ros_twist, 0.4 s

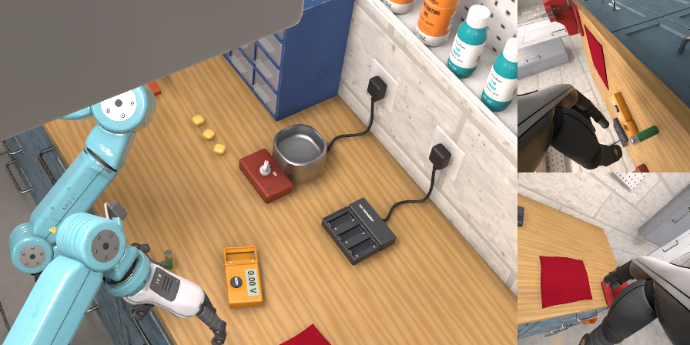R 550 -35 276, 0 0 -100, 100 0 0, 96, tips 15 -12 123, 21 106 124, 4 106 125. L 437 172 82, 44 77 -46, -87 49 0, 18, tips 15 -24 124, 15 -70 126, 6 -44 74. Camera 739 -587 1391, -10 60 -79, 97 23 5

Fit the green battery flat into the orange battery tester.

right_twist: {linear: {x: 0.000, y: 0.000, z: 0.000}, angular: {x: 0.00, y: 0.00, z: 0.00}}
right_gripper: {position: 0.096}
right_thumb: {thumb_x: 0.000, thumb_y: 0.000, thumb_z: 0.000}
right_index: {index_x: 0.000, index_y: 0.000, index_z: 0.000}
right_middle: {middle_x: 0.000, middle_y: 0.000, middle_z: 0.000}
left_twist: {linear: {x: 0.011, y: 0.013, z: -0.034}, angular: {x: 0.02, y: 0.00, z: -0.01}}
left_gripper: {position: 0.018}
left_thumb: {thumb_x: 0.000, thumb_y: 0.000, thumb_z: 0.000}
left_index: {index_x: 0.000, index_y: 0.000, index_z: 0.000}
left_middle: {middle_x: 0.000, middle_y: 0.000, middle_z: 0.000}
